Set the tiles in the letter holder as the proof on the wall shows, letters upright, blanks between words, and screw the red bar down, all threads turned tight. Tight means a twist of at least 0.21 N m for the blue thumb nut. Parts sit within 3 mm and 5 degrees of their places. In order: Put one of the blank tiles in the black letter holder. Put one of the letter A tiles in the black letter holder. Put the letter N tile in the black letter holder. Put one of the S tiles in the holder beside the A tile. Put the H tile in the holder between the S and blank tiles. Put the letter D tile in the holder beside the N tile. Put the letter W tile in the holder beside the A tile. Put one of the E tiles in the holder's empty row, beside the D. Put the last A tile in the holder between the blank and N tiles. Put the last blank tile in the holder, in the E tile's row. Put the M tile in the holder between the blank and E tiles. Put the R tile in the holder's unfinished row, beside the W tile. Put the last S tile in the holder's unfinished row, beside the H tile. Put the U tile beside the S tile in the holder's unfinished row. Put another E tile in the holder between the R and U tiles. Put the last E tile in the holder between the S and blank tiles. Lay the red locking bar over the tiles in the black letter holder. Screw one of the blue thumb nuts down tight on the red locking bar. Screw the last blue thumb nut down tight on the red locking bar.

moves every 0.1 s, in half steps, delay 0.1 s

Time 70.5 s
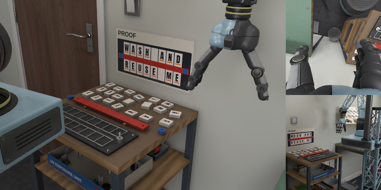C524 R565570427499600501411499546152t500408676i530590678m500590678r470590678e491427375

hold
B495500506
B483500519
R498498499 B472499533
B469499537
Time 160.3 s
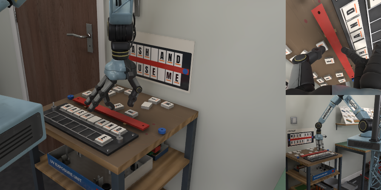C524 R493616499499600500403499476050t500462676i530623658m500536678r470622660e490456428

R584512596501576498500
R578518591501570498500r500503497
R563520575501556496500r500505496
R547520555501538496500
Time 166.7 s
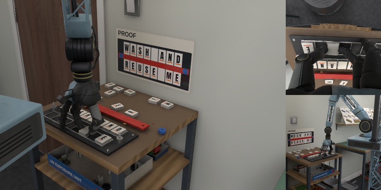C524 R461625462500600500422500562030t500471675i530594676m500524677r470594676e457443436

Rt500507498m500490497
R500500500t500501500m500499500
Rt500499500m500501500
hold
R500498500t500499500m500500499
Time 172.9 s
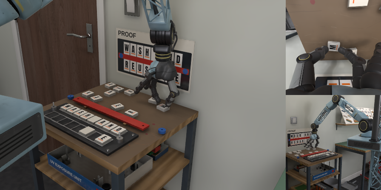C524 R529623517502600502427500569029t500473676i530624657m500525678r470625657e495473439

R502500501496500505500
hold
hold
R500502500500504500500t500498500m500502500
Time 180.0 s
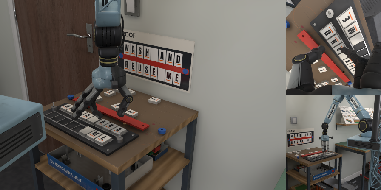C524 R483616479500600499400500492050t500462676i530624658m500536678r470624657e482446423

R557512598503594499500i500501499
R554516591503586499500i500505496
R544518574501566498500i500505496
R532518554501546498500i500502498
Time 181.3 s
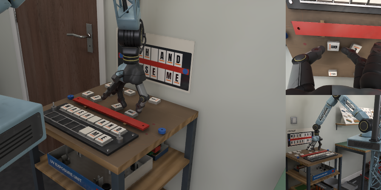C524 R497623502500600500421500562050t500462676i530622660m500536678r470625657e481458437

R502522501t500506499i500499500m500491498r500496503
R500528500t500501500i500503497m500499500r500500499
R500524500i500503497r500502499
R500512500i500503497m500504501
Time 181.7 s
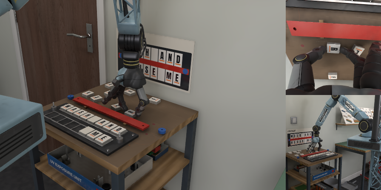C524 R497628502500600500421500561044t500465676i530619662m500532677r470623658e482461440

Ri500503497
Ri500503497
Ri500504497
hold
Ri500505496
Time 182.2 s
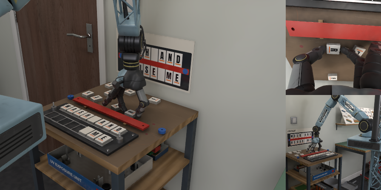C524 R497628502500600500421500562046t500464676i530618663m500534678r470625657e482461440

Ri500505496
R500502500t500502500i500505496m500499500
Rt500505500m500496500
hold
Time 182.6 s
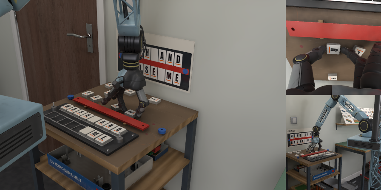C524 R497628502500600500421500561045t500465676i530623659m500533678r470625657e482461440

Rm500496500
Rm500496499r500499501
Rt500507498i500496503m500488497r500495504
R500498500t500513496i500493506m500480494r500493506
R500484500t500514496i500492506m500479494r500492506
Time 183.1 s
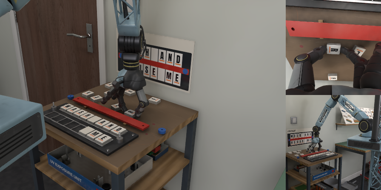C524 R497628502500600500421500562039t500468676i530622659m500530677r470622659e482461440

R498468499500502500500t500515496i500492506m500479494r500492506
R493462497500506500500i500492506r500492506
R482468497500514500500i500492505r500492505
R458478496500528500500i500492505r500492505
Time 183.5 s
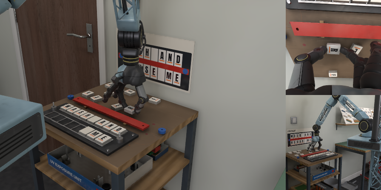C524 R496622502500600500423500564038t500469676i530612667m500530678r470612666e480456437

R434482493500542500500i500492505r500492505
R410484488500554500500i500492505r500492505
R396486484500562500500i500492505r500492504
R390488484500564500500i500493504r500491504
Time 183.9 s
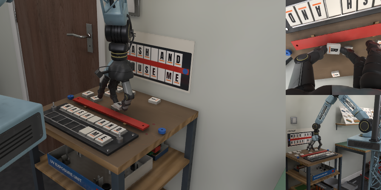C524 R481618500500600500449500586038t500469676i530602673m500530678r470602673e464449440

R387492485500564500500
R389494486499562502500
R392498485499560502500
R394500485497560501500
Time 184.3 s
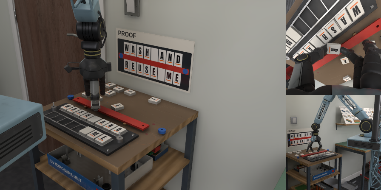C524 R457617497500600500494500600038t500469676i530597676m500530678r470595676e443444443

R394504485500560500500
R394508485500558500500
R398508485500558500500
R412510488500552500500
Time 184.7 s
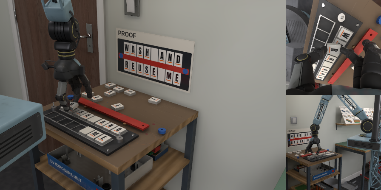C524 R435618494500600500538500593038t500469676i530597676m500530678r470595676e423443445

R433510490500540500500
R459510494500524500500
R482508497499510502500
R494504500
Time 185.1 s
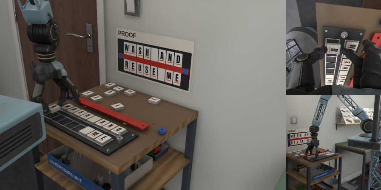C524 R422620493500600500560500580038t500469676i530597676m500530678r470595676e413445446

R500502500
R500500500502500501500
hold
hold
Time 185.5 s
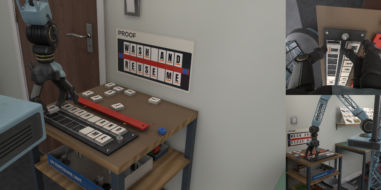C524 R422621493500600500561500579038t500469676i530597676m500530678r470595676e414445446

Rt500514496i500506496r500505498
Ri500509495r500509495
Ri500509495r500509495
Ri500509495r500509495
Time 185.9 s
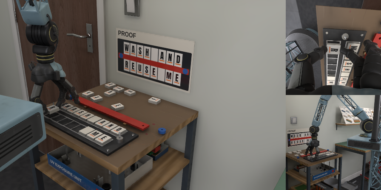C524 R422621493500600500561500579038t500469676i530603672m500530678r470601673e414445446

Ri500509494r500509495
Ri500509494r500509495
Ri500508494r500509494
Ri500508494r500508494
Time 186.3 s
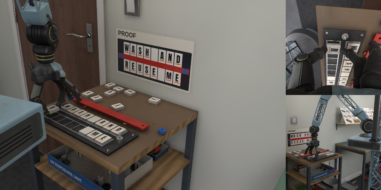C524 R422621493500600500561500579038t500469676i530614666m500530678r470612667e414445446

hold
hold
R498506499500502500500
R498514499
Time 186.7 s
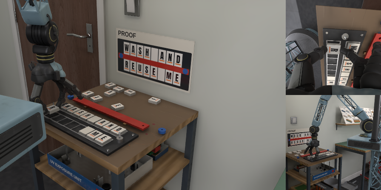C524 R422621493500600500561500579038t500469676i530620661m500530678r470618662e414445446

R500520500
R500520500
R500514500
R500508500
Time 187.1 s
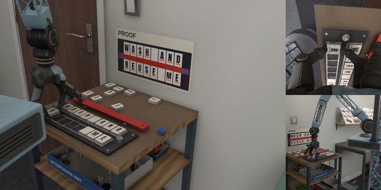C524 R421625493499600500561500579038t500469676i530620661m500530678r470618661e414448449

R500504500
hold
hold
Rt500507498i500503497m500489497r500502499
R500500500t500499500i500499500m500499500r500499500
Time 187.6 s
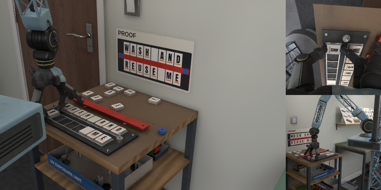C524 R421625493500600500561500579038t500469676i530621661m500530678r470619661e414448449

Ri500499501m500501500r500499500
Ri500499501
R501498498t500499500m500501500r500501500
R501494498
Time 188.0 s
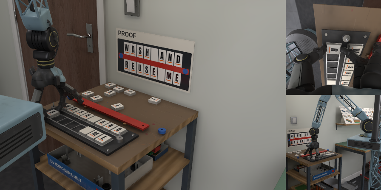C524 R421625493500600500561500579042t500467676i530620661m500532678r470618661e414448449

R500482500t500496500m500503500
R501470503t500496500
R506466507500494500500i500503498r500503498
R516470515498484499500t500498500i500504497r500504497
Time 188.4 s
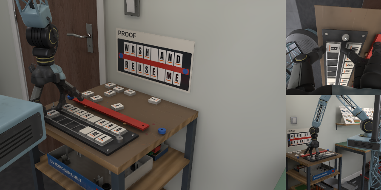C524 R422621493500600500561500579048t500464676i530620661m500535678r470619661e414444445

R533478537498464499500r500504497
R547484560500446500500i500501499r500502498
R563490579500430500500i500501499
R572496589500422500500r500501499
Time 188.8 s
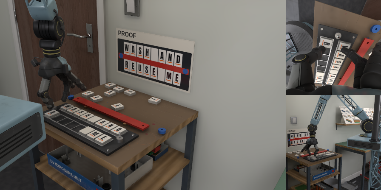C524 R429616502500600500534500594049t500463676i530623658m500535678r470623659e424446447

R577502593500418500500i500502498r500504496
R579508594500418500500
R575512593500420500500
R569518586501426498500r500504496
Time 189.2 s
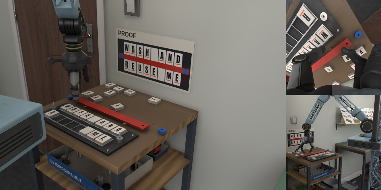C524 R446617522500600499474501596050t500463676i530623659m500535678r470622660e443456454

R556520570503442499500i500503497
R540520551502460501500
R523514529502478501500
R511510511
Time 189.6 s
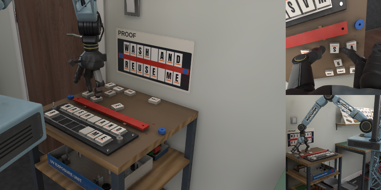C524 R457621535500600499439501579050t500463676i530622659m500535678r470622660e453465458

R502506501
hold
hold
hold
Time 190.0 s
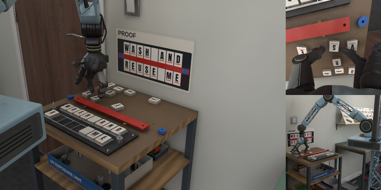C524 R458622536500600500438500578050t500463676i530622659m500535678r470622660e453466459

R499502502t500502500i500502498m500499500r500503497
R499506502t500505500m500495500
R499506502
R499508502t500502500r500503497
R500516500t500507499i500501499m500490498r500501499
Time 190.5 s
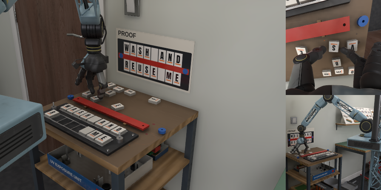C524 R457623536500600500438500578043t500466676i530621660m500532678r470621660e453467459

R500526500t500501500i500503497m500498500r500504496
R500522500i500505496m500502500r500503497
R500514500m500504501r500505496
R501506498i500503497
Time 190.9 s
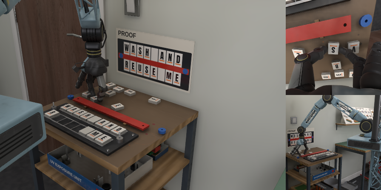C524 R457628537500600500438500578037t500468676i530623659m500529677r470620662e453470461

hold
Rr500504496
Rr500503497
hold
Rr500504496
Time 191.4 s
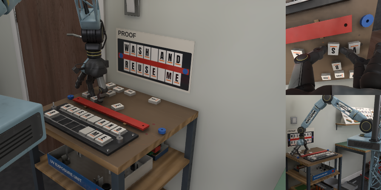C524 R457628536500600500438500578038t500468676i530624657m500530678r470622660e454470461

Rt500501500m500499500r500503497
R500502500t500504500m500496500
hold
Rt500504500m500496500r500503497
Rt500502499m500497499
Rt500507498i500495504m500488497r500500499
R500498500t500512496i500493506m500481493r500497503
R500484500t500514496i500492506m500480493r500494505
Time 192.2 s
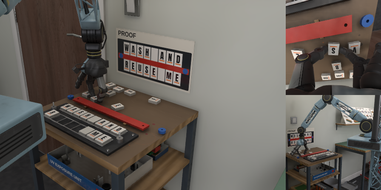C524 R458628536500600500438500578031t500471675i530622659m500526677r470619662e453470461

R499468497t500515495i500492506m500480493r500494505
R498460488i500492506r500493505
R495464474500498500500t500514496i500492505r500494504
R489472446500494500500i500492505r500495503
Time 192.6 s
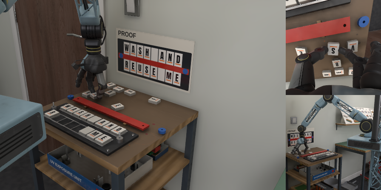C524 R457622535500600500438500578030t500472675i530612667m500525677r470611668e453464457

R484478416500490500500i500492505r500495503
R479482390500488500500i500492505r500495503
R477488374497486501500i500492504r500494503
R476494366497484501500i500492504
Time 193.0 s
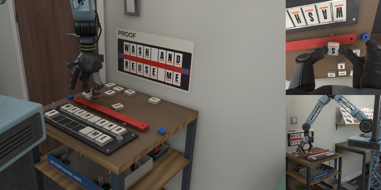C524 R454618519500600501433499574030t500472675i530603672m500525677r470606671e452454450

R475498365498484499500i500494503r500496502
R475504369498486499500r500495502
R476508378497486501500
R482512400497490501500r500496502
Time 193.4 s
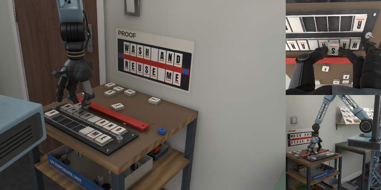C524 R448618488500600501424500565030t500472675i530595676m500525677r470598675e448441438

R487512426497492501500
R490512460
R498510484
hold
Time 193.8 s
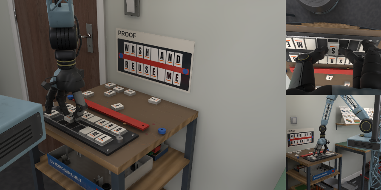C524 R445620474500600500421500561030t500472675i530595676m500525677r470596676e446440437

R500502500
hold
hold
R500506500
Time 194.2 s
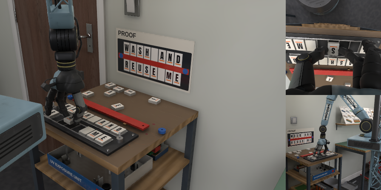C524 R445621474500600500421500561030t500472675i530595676m500525677r470596676e447441438

R499514502
R499520502
R500522500
R500516500
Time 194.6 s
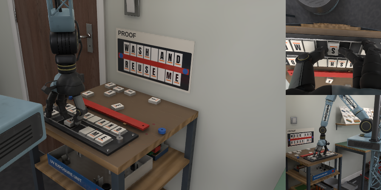C524 R445624474500600499421500561030t500472675i530595676m500525677r470596676e446444441

R500508500
hold
hold
R500502500
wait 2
R500500500t500511497m500485496r500499500
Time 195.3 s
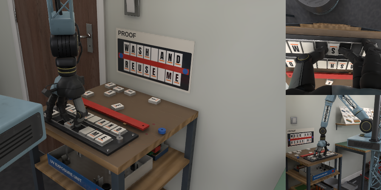C524 R445626474500600500421500561030t500472675i530595676m500525677r470596676e446444442

R500498500t500504499m500495499
Rt500499500m500501500r500501500
Rr500501500
Rt500499500
R500496500t500499500m500500499
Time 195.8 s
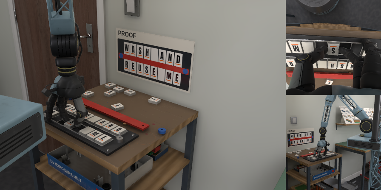C524 R445625474500600500421500561034t500470676i530595676m500527678r470596676e446444442

R500482500t500497500m500502500
R502470501t500496500m500503500
R504468506501502498500i500507497r500506497
R509474516i500517491m500503501r500516491
